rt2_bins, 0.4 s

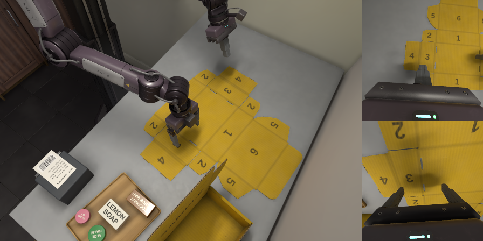R 521 -115 53, 21 0 -98, 0 100 0, 100. L 452 191 158, 42 -1 -91, 0 -100 1, 0. Base. Camera 760 -434 834, -32 38 -87, 76 65 1

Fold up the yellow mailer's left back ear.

0 129 129 99 128 128 128 23 128 128 128 128 128 128 254 128 128 128
